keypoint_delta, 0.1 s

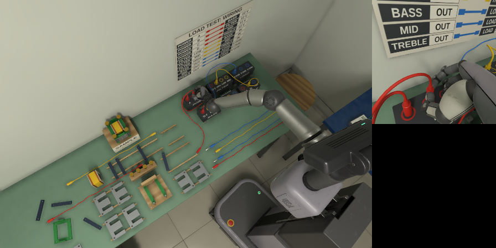R 52 1239 718, -67 71 23, 32 0 95, 2, tips 14 28 90, 17 47 93, 6 38 52, -8 37 46. Base. Camera 1329, 1 92 40, 100 -1 0

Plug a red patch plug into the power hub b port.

R499509499502499504499499496t502509496i500491495m500500500r500500500
